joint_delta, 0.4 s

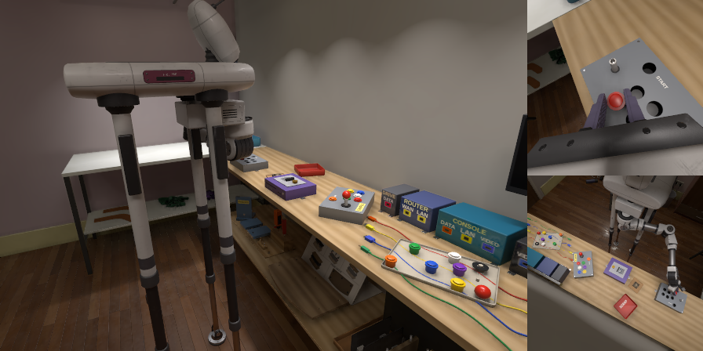R joints -109 93 100 89 126 57 -66, 526 656 85, 22 65 -73, 95 -32 0, 31. Torso joints 590. Base. Camera -168 -1051 525, 42 85 -31, 89 -45 -3

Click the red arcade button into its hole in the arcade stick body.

R502491506497511494496470 B500500500
